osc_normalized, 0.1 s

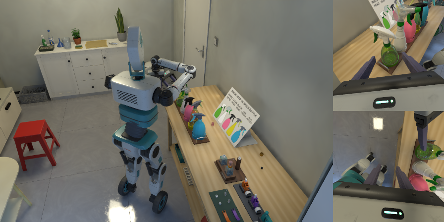R 342 20 239, 0 -1 -100, 61 -79 1, 56. L 556 -42 164, -7 -80 -60, -100 9 -1, 98. Base. Camera -1144 -939 1239, 71 42 -57, 50 -87 -2

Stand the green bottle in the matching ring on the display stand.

[0.000, 0.000, 0.000, 0.000, 0.000, 0.000, 0.13, 0.007, 0.073, 0.088, 0.000, 0.000, 0.000, -0.53, 0.000, 0.000, 0.000]
